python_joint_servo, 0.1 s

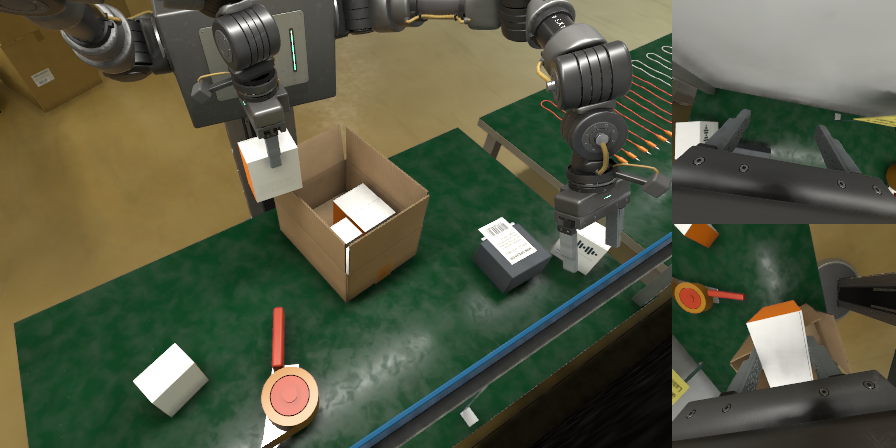R joints 135 9 -101 115 -66 39 -75, 396 -47 363, 0 1 -100, -100 -8 0, 59. L joints 111 34 -114 62 -64 3 -52, 749 407 291, 50 8 -87, 16 -99 0, 90. Torso joints 716. Base. Camera 973 -115 875, -58 19 -79, 34 94 -2
right.servo_j([2.358, 0.162, -1.764, 1.999, -1.153, 0.673, -1.309])
right.gripper.move(0.059)
left.servo_j([1.946, 0.594, -1.983, 1.075, -1.118, 0.050, -0.899])
left.gripper.move(0.090)
torso.move(0.716)
base.move(0.000, 0.000, 0.000)

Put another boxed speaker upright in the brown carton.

right.servo_j([2.360, 0.152, -1.761, 1.993, -1.155, 0.677, -1.305])
right.gripper.move(0.056)
left.servo_j([1.946, 0.606, -1.982, 1.082, -1.115, 0.049, -0.902])
base.move(0.000, 0.000, 0.059)
